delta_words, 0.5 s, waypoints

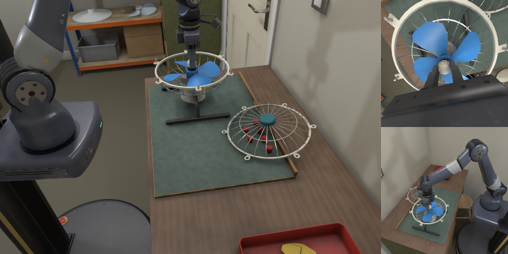R -16 462 912, 0 100 1, 14 1 -99, 30. Base. Camera 1465, -3 64 77, 100 4 0

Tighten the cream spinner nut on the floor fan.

R down 2 near 1 cw 60 tipleft 1 close 29
